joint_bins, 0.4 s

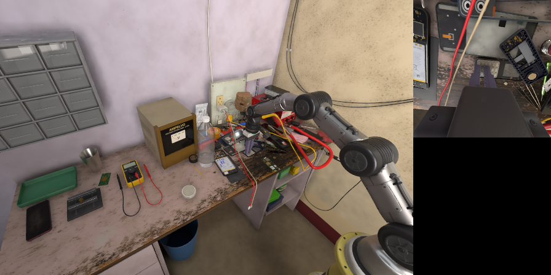R joints 10 56 12 58 1 54 -14, 578 -98 16, 0 1 -100, 6 -100 -1, 7. Camera 74 455 660, 68 -41 -61, -52 -86 0

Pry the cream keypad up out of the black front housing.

129 127 129 129 128 127 127 42
